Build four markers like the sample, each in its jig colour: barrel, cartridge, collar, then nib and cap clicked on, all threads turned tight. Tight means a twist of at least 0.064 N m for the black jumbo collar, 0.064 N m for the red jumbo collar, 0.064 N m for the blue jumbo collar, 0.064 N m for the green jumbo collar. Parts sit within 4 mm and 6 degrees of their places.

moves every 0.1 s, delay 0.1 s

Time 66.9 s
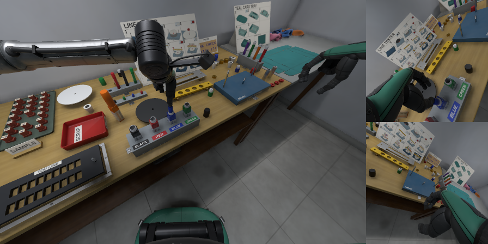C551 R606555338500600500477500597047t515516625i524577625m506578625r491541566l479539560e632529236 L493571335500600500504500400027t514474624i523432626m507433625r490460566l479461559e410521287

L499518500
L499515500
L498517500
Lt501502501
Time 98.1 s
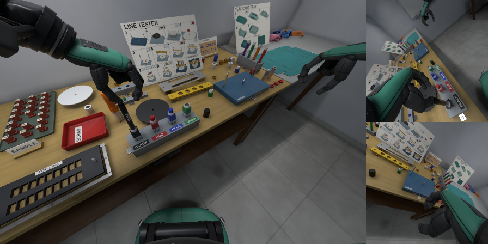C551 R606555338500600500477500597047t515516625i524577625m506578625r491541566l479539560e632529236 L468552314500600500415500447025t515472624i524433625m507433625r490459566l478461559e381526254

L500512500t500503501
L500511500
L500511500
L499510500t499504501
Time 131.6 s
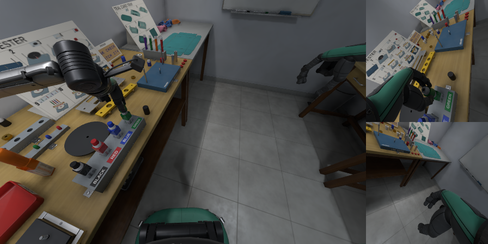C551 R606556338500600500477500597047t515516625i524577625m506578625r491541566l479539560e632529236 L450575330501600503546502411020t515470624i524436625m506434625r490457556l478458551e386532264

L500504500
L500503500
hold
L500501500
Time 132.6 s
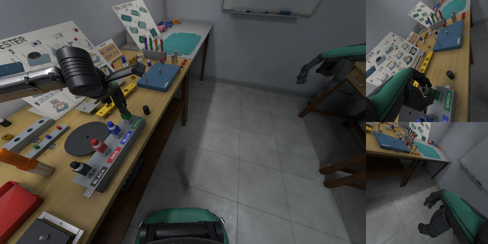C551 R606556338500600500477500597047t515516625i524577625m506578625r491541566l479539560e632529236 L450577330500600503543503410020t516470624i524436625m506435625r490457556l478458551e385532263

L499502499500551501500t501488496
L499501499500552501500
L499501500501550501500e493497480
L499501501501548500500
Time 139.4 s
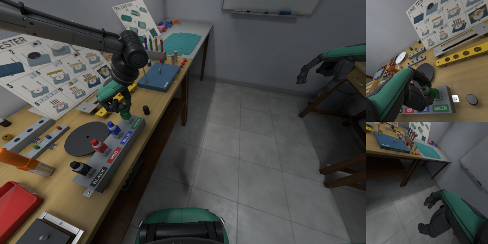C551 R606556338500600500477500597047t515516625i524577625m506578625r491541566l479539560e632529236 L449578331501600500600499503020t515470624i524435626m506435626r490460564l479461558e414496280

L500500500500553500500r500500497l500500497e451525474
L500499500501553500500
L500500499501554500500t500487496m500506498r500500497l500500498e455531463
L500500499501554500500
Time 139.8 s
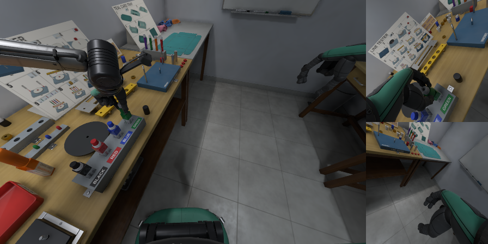C551 R606556338500600500477500597047t515516625i524577625m506578625r491541566l479539560e632529236 L450578331500600499565499424020t515470624i524435625m506435625r491460560l479461554e396504268

L499500500500553499500r500499498l500499498e466534459
L499500500500551499500
L499501500500549499500
L499500500500546499500r499499499l500499499
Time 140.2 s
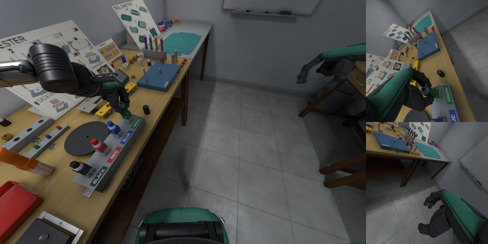C551 R606556338500600500477500597047t515516625i524577625m506578625r491541566l479539560e632529236 L450577330499600499491499400020t515470624i524435625m506435625r491460558l479460552e382517252

L499500500500544499500
L499499501500543499500
L499499501500543499500r500499499l500499499
L499500501500544499500
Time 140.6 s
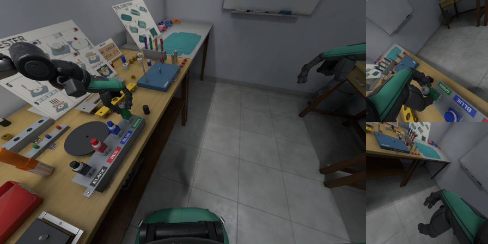C551 R606555338500600500477500597047t515516625i524577625m506578625r491541566l479539560e632529236 L450577330499600500437499422020t515470624i524435625m506435625r490459557l478459551e379522248

L499500500500548499500
L500499500501552499500r500498499
L500499500501554500500e522497539
L500500500500555500500
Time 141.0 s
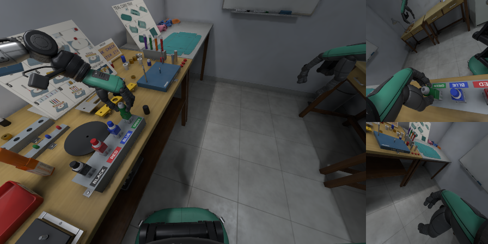C551 R606555338500600500477500597047t515516625i524577625m506578625r491541566l479539560e632529236 L449577330500600500401500490020t515470624i524435625m506435625r490458556l478458551e384523259

L501499500500555500500e531498541
L501500500500554500500
L500500501500554501500e535497534
L499500500500552501500
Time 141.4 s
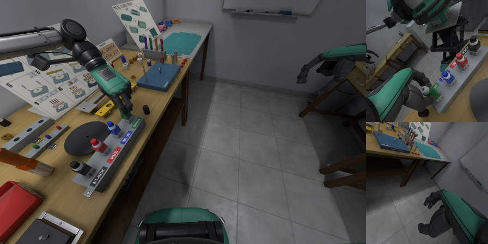C551 R606556338500600500477500597047t515516625i524577625m506578625r491541566l479539560e632529236 L450577330501600500424501565020t515470624i524435625m506435625r490457556l478458551e396522275

L500499500500543501500
L500500500500531501500e519496513
L499500500501517502500
hold
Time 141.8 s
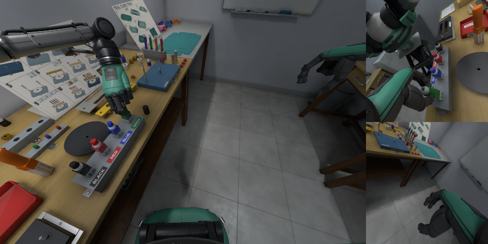C551 R606556338500600500477500597047t515516625i524577625m506578625r491541566l479539560e632529236 L450578330502600499473501596020t515470624i524435625m506435625r490457556l478458551e407521285

L499500499500501501500
Lt499487497
L500499500
L500499500500499500500t499491498i499506499m500505499
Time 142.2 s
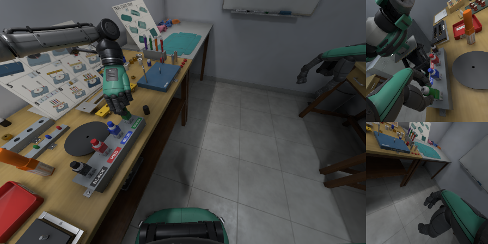C551 R606556338500600500477500597047t515516625i524577625m506578625r491541566l479539560e632529236 L449578331500600500483500598020t515470624i524435625m506435625r490457556l478458551e408521285

L500499500500496500500t501497499i500502500m500502500
L500500500500490500500t501500500i500499500m500499500
L500500500500474500500t501501500i500498500
L500500499500457500500t501501499i500498499m500498499e474502480
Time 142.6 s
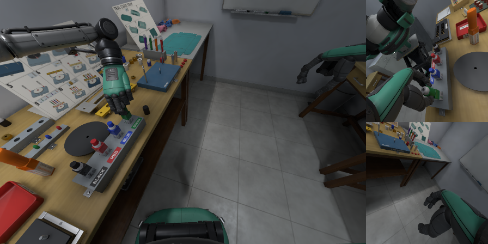C551 R606556338500600500477500597047t515516625i524577625m506578625r491541566l479539560e632529236 L449578331500600500475500597022t514471625i524435626m506434626r490457556l478458551e407521285

L499499499500448500500t501502500i500497500m500498500
L499499499500446500500t501506500i500494500m500494500r500501501l500501501e465499465
L500499499500445499500t500506500m500495500r500501502
L501499499500445499500i500497500m500497500r500502506l500501504
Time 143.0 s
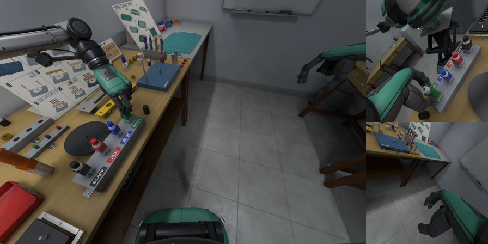C551 R606556338500600500477500597047t515516625i524577625m506578625r491541566l479539560e632529236 L449578331499600500418500557028t515473625i524431626m506431625r490457556l478458551e395522274

L500500499500446500500r500501504l501501504e472502459
L500500500500447500500r500502507l501501506
L501500500501449499500e481499464
L501499499501451500500r500501505l500501504
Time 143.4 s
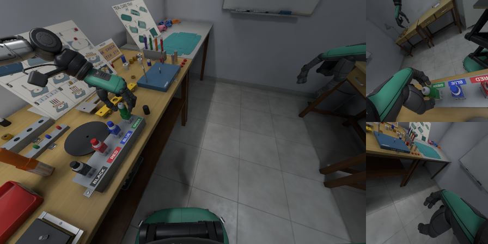C551 R606556338500600500477500597047t515516625i524577625m506578625r491541566l479539560e632529236 L449578331499600499402499480035t515478624i524428626m506428625r490459561l479460555e383522257

L501499499500454500500l500500502
L502500500500456500500
L501500500500456500500
L500500500500455500500e501501505
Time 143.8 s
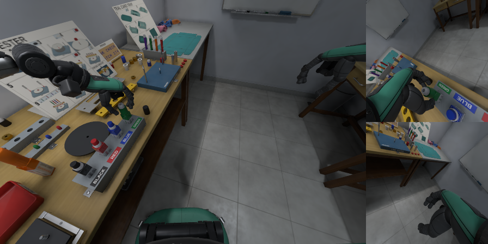C551 R606556338500600500477500597047t515516625i524577625m506578625r491541566l479539560e632529236 L450578331500600499437499422035t515478624i524428626m506428625r490460566l478461559e379522248

L500500501500453500500
L500500501500450501500
L500499501500447501500
L500499501500446501500e528480543
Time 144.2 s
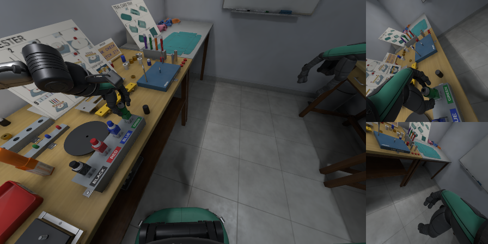C551 R606555338500600500477500597047t515516625i524577625m506578625r491541566l479539560e632529236 L450578330501600499492499400035t515478624i524428626m506428625r490460566l479461559e382520254

L500500500500445501500
L500500500499445501500
L500501500499446501500e538494541
Re500501501 L500500500499446501500e540486533
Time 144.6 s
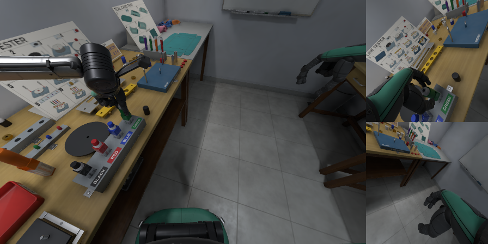C551 R606556338500600500477500597047t515516625i524577625m506578625r491541566l479539560e632530236 L450578331501600501574499432035t515478624i524428626m506428625r490460566l479460559e394515272

L500500499498446501500e540481526
L500499499498446501500e539479520
L500499499499447500500e531489516
L500498500500456500500
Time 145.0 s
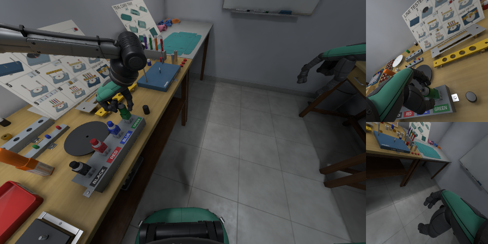C551 R606556338500600500477500597047t515516625i524577625m506578625r491541566l479539560e632529236 L450578331501600500600499496035t515478624i524428626m506428625r490460566l479460559e410507283

L500500499499468500500e518491506
L500501499499482500500e514486501
hold
L500499500
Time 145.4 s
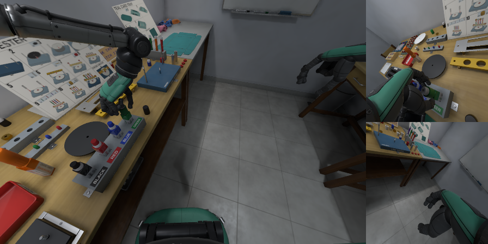C551 R606556338500600500477500597047t515516625i524577625m506578625r491541566l479539560e632529236 L450578331500600500585500553035t515478624i524428626m506428625r490460566l479460559e418504286

hold
hold
hold
Lt500498500i500503500m500502500
Lt500495500i500506500m500505500
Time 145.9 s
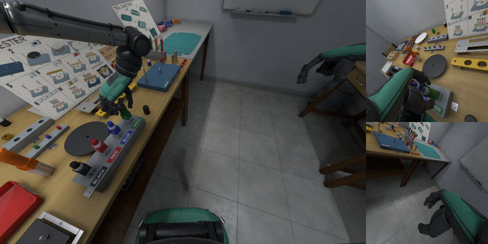C551 R606556338500600500477500597047t515516625i524577625m506578625r491541566l479539560e632529236 L449578331500600500584500554035t515478624i524428626m506428625r490460566l479460559e418504286

L500499499
Lt500496500i500506500m500505500
Lt500496500i500506500m500505500
Lt500496500i500506500m500505500
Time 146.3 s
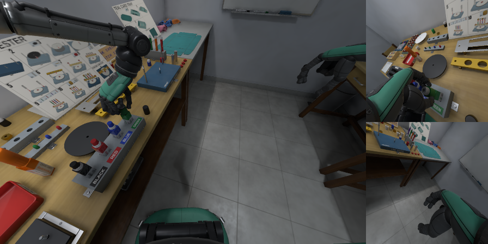C551 R606556338500600500477500597047t515516625i524577625m506578625r491541566l479539560e632529236 L449578331500600500584500554024t515473624i524435626m506434625r490460566l479460559e418503286

Lt500501500i499501500m500505500
Lt500496499i499503499m500502499r500500499
Lt501490497i499504498m500503498r500500497l500500498
Lt501487497i499505498m500503498
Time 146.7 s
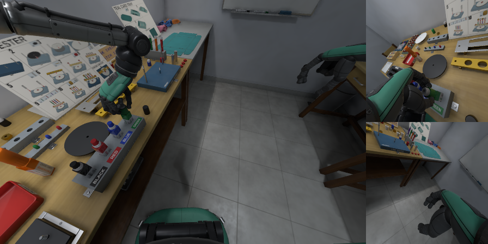C551 R606556338500600500477500597047t515516625i524577625m506578625r491541566l479539560e632529236 L449578331500600500584500554023t515474625i524437626m506437626r490460566l479460559e418503286

Lr500500497l501500497
Lt501488497i499506498m500505498r500500497
Lm500506498l501499498
L500499500500503500500r500500497l500499498
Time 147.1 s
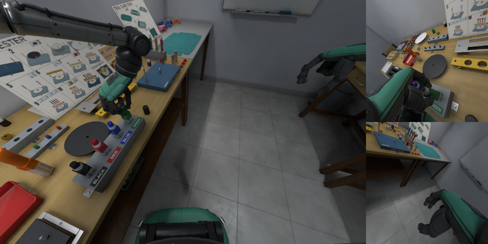C551 R606556338500600500477500597047t515516625i524577625m506578625r491541566l479539560e632529236 L449578331500600500584500554020t515471624i524437625m506436625r490460562l479460556e418504286

L500500500500508500500r500500497l500500498
L500500500500525500500t501488497l500500498e495493494
L500500500500543500500i499507499r500499497l500499498
L500500499500552500500l500499498e481488483
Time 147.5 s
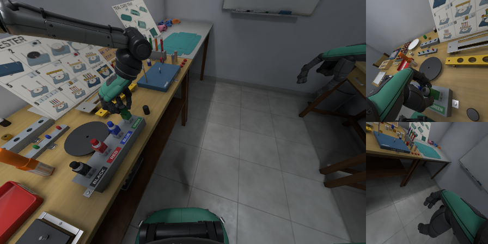C551 R606556338500600500477500597047t515516625i524577625m506578625r491541566l479539560e632529236 L449578331500600500593500538020t515471624i524437625m506436625r491460559l479460554e417502285

L500500499501553500500
L500500499500553500500r499499499l500499498
L501500500500554500500e461510473
L501500500500554499500e454525469
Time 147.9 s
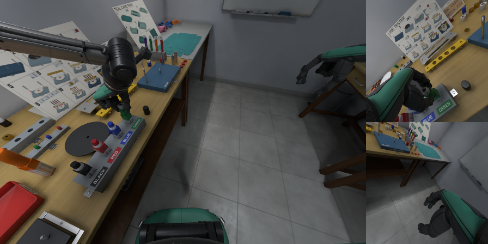C551 R606556338500600500477500597047t515516625i524577625m506578625r491541566l479539560e632530236 L450578331500600500587500451020t515472624i524438626m506436625r490459557l478458551e406500277

L500500499500553499500r500499499
L500500499500553500500e457533460
L500500499501553500500
L499501500501551499500
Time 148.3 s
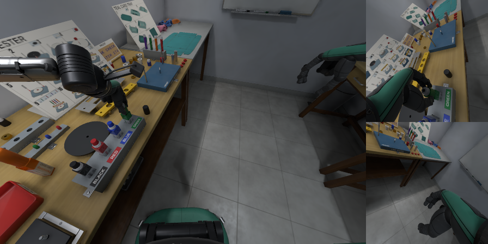C551 R606556338500600500477500597047t515516625i524577625m506578625r491541566l479539560e632529236 L450578330500600499526499403020t515472624i524438626m506436625r490458556l478458551e388510261

L499500500500548499500
L499500500500546499500
L499500500500543499500
L499500500500542499500
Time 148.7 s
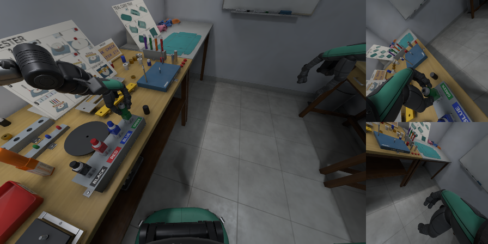C551 R606555338500600500477500597047t515516625i524577625m506578625r491541566l479539560e632529236 L450578330499600500456500410020t515472624i524438626m506436625r490458556l478458551e380520249

L499500501500542499500
L499500501500543499500
L499500500500546500500e509497522
L499500500500550500500
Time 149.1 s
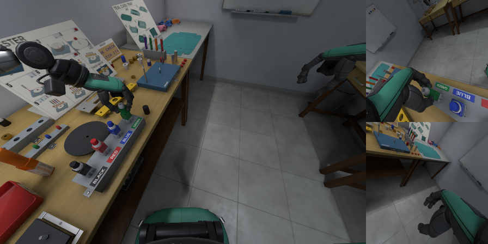C551 R606555338500600500477500597047t515516625i524577625m506578625r491541566l479539560e632529236 L450578330500600500416500446020t515472624i524438626m506436625r490458556l478458551e380522251

L500499500500553500500
L500500500500554500500e524500540
L500500500501554500500
L500499500500554500500e532498539
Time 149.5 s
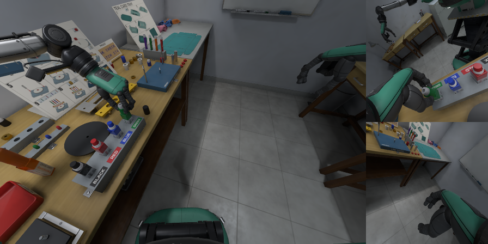C551 R606556338500600500477500597047t515516625i524577625m506578625r491541566l479539560e632529236 L449578330500600500404500530020t515472624i524438626m506436625r490458556l478458551e388521265

L500499500500555500500
L500500500500555501500e535496531
L499500500500548501500
L499499500500537501500
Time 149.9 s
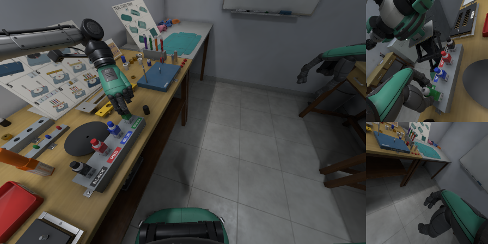C551 R606556338500600500477500597047t515516625i524577625m506578625r491541566l479539560e632530236 L450578330501600500455501589020t515472624i524438626m506436625r490458556l478458551e401521281

L499500500500524501500
hold
hold
L500500500501500501500
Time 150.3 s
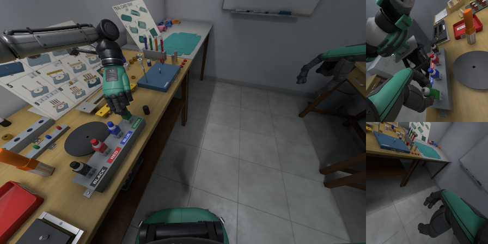C551 R606556338500600500477500597047t515516625i524577625m506578625r491541566l479539560e632529236 L449578330501600499482501598020t515472624i524438626m506436625r490458556l478458551e407521285

hold
hold
hold
L500499500500497500500t501494499i499503499m500503499
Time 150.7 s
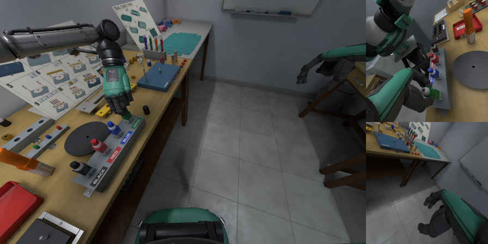C551 R606556338500600500477500597047t515516625i524577625m506578625r491541566l479539560e632529236 L449578331500600500482500598020t515472624i524438626m506436625r490458556l478458551e407521285

L500499500500490500500t500501500i500501500m500501500e496497497
L499500500500473500500i500499500m500499500
L500500499500456500500t500501500i500498500m500498500e475501481
L499499499500448500500t500501500i500497500m500497500
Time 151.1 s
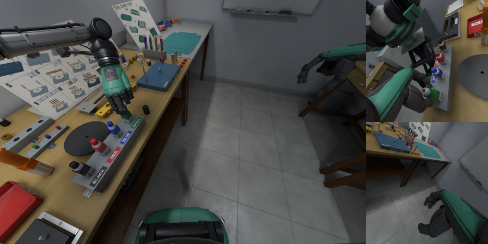C551 R606556338500600500477500597047t515516625i524577625m506578625r491541566l479539560e632529236 L449578330500600500455500589023t515474624i524437626m506435626r490458556l478458551e404521283

L499499499500446499500t500502500i500497500m500497500e466502468
L500500499500446499500t500506500i500491500m500494500r500500503l500502503
L501500499500446500500t500504500i500493500r500501504e468501459
L501499499500445500500r500503504l501502506
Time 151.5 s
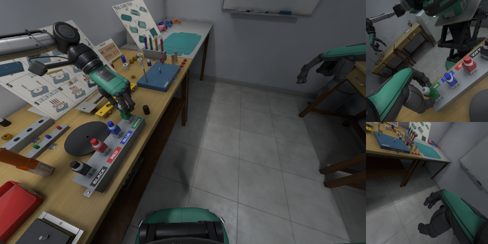C551 R606556338500600500477500597047t515516625i524577625m506578625r491541566l479539560e632529236 L449578330499600500405499530032t515477624i524430626m506430626r490458557l478459552e391521270

L500499499500446499500r500500504l500500504e476500459
L500499500501450499500i499500499r500500504l500500503
L501499500501453500500r500500504l500500502
L501500500500456500500r500501503
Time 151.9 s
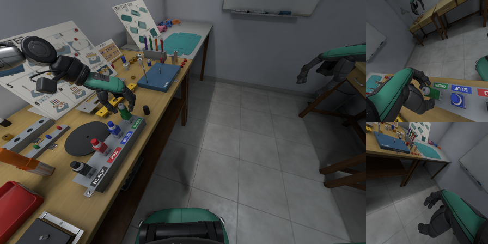C551 R606556338500600500477500597047t515516625i524577625m506578625r491541566l479539560e632530236 L449578331500600500411499455036t515478624i524428626m506428626r490459563l478460557e381522254

L501500500500457500500r500500502l500500502
L501500500500458500500r500500502
Re499500500 L501500500500456500500l501500501e500504503
L500499500501454500500l501501501
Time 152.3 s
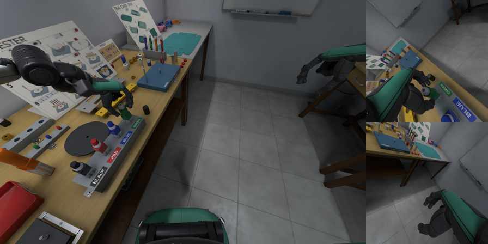C551 R606556338500600500477500597047t515516625i524577625m506578625r491541566l479539560e632529236 L450578330500600499455499411036t515478624i523428625m506428626r490460566l478460559e379522248

L500500501500450501500
L500499501500447501500
L500499501500446501500
L500500501500446501500e530485545
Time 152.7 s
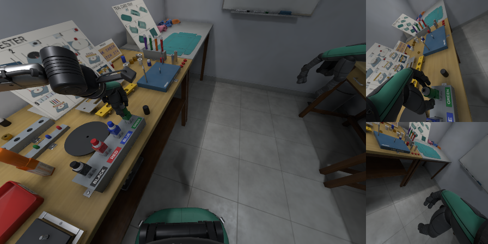C551 R606556338500600500477500597047t515516625i524577625m506578625r491541566l479539560e632529236 L450578330501600500528500404036t515478624i523428625m506428626r490460566l479461560e383520257

L500500500499446501500e537485545
L500500500499446501500
L500500499499446501500e538490535
Re499500500 L500501499498446501500e541477527
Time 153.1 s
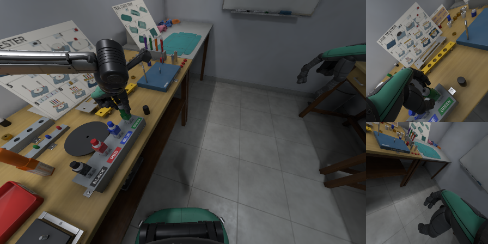C551 R606556338500600500477500597047t515516625i524577625m506578625r491541566l479539560e632529236 L450578331501600501588499453036t515478624i523428625m506428626r490460566l479461560e396515275

L500499499498445501500e541471520
L500498500499446500500e536478515
L500499500499454500500e527488511
L500499500499465500500e520491507
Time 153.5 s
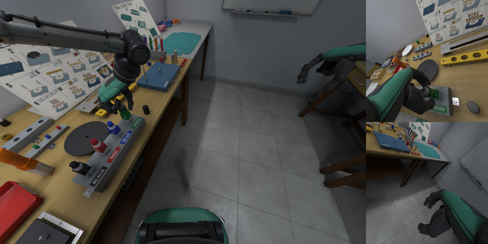C551 R606556338500600500477500597047t515516625i524577625m506578625r491541566l479539560e632529236 L449578331500600500598500522036t515478624i523428625m506428626r490460566l479461560e412506284

L499499500500480500500
L500499500500492500500
L500500499
hold
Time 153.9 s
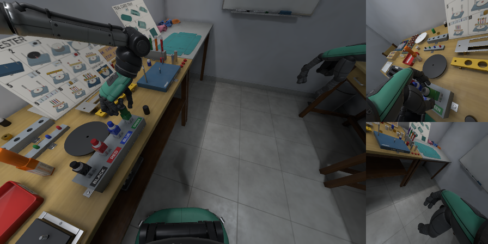C551 R606556338500600500477500597047t515516625i524577625m506578625r491541566l479539560e632529236 L449578331500600500584500554036t515478624i523428625m506428626r490460566l479461560e418504286

hold
L501499500t500499500m500502500
L502499499t500495500i500504500m500506499
Lm500506500
L500500499500501500500t500495500i500504500m500505500
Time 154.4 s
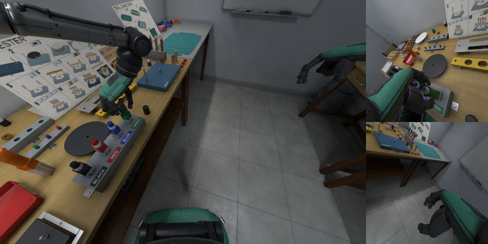C551 R606556338500600500477500597047t515516625i524577625m506578625r491541566l479539560e632529236 L450578331500600500584500554031t515476624i523429625m506431625r490460566l479461560e418504286

L500500500500504500500t500496500i500504500m500505500
L500500500500510500500t500496500i500504500m500505500e499495497
L500500500500527500500t500496500i500504500m500503500
L500500500500544500500t500501500i500504500m500500499e488489488
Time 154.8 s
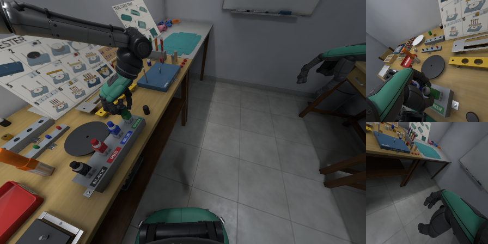C551 R606556338500600500477500597047t515516625i524577625m506578625r491541566l479539560e632529236 L450578331500600500588500548023t515472625i523434625m506436626r490460566l479461560e418503285

L500500500501552500500t500497499i500501500m500502499
L500500499501553500500t501492498i500502499m500505498r500500498l500500499e476491479
L501500499500553500500t501486496i500504498m500507498r500500497l501500497
L501500499499553500500t501486496i499505498e459513474
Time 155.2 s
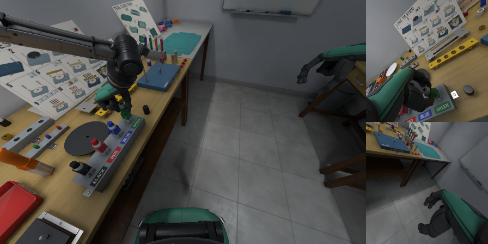C551 R606556338500600500477500597047t515516625i524577625m506578625r491541566l479539560e632529236 L450578331500600500595500468021t515472624i524435625m506437625r490460565l479461559e410498279

L501500500500553500500m500507498r500500497e451528470
L500500500501553499500t500488497r500500497l500500497
L499500499500554499500e458534459
L500500499500554500500r500500497
